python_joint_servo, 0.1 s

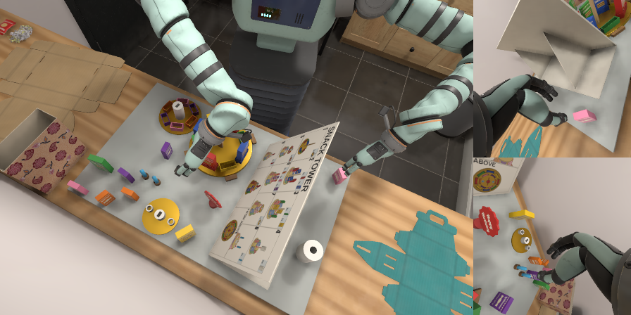R joints 115 35 -116 84 105 -95 106, 577 -165 213, -14 -50 -85, 97 -25 -2, 36, tips 13 15 104, 20 63 105, 5 63 105. L joints 44 85 -46 113 104 -52 5, 461 290 151, 0 0 -100, -71 71 0, 36, tips 13 -15 105, 21 -63 106, 5 -64 106. Torso joints 266. Base. Camera 831 -10 825, -43 -5 -90, -20 98 4
right.servo_j([2.012, 0.608, -2.025, 1.470, 1.833, -1.658, 1.854])
right.gripper.move(0.036)
right.move_thumb(0.013, 0.015, 0.104)
right.move_index(0.020, 0.063, 0.105)
right.move_middle(0.005, 0.063, 0.105)
left.servo_j([0.765, 1.477, -0.803, 1.975, 1.812, -0.903, 0.093])
left.gripper.move(0.036)
left.move_thumb(0.013, -0.015, 0.105)
left.move_index(0.021, -0.063, 0.106)
left.move_middle(0.005, -0.064, 0.106)
torso.move(0.266)
base.move(0.000, 0.000, 0.000)

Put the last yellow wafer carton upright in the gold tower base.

right.servo_j([1.915, 0.638, -1.961, 1.432, 1.570, -1.465, 1.607])
right.move_index(0.020, 0.064, 0.105)
left.servo_j([0.765, 1.475, -0.804, 1.974, 1.812, -0.904, 0.092])
